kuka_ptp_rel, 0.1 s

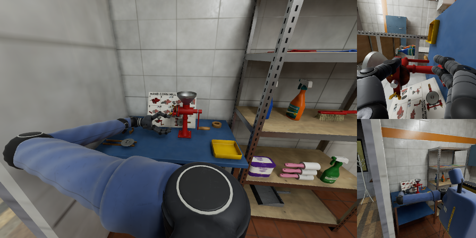R joints 88 3 106 92 -4 74 101, 357 -850 135, -98 -17 0, 0 1 -100, 80, tips 0 -51 177, 15 52 178, -15 52 178. Torso joints 505. Base. Head -75 25. Camera 81 -95 553, 23 -87 -43, -97 -26 0

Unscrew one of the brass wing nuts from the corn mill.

PTP_REL {A1 0.13, A2 0.15, A3 -0.92, A4 -0.21, A5 0.13, A6 0.08, A7 -0.82}
GRIP(81.9)
